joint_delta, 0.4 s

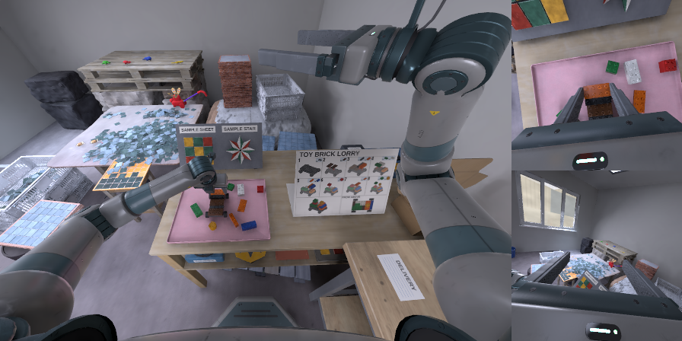R joints 65 30 -19 138 -120 77 27, 552 -61 629, 64 76 -7, 77 -64 8, 128. L joints 45 35 -61 112 -142 93 63, 603 179 63, 34 1 -94, 3 -100 0, 62. Torso joints 807. Head 0 47. Camera 133 0 712, 68 0 -73, 0 -100 0

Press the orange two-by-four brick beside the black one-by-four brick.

R503500500502501502503500 L499500500501503502501490
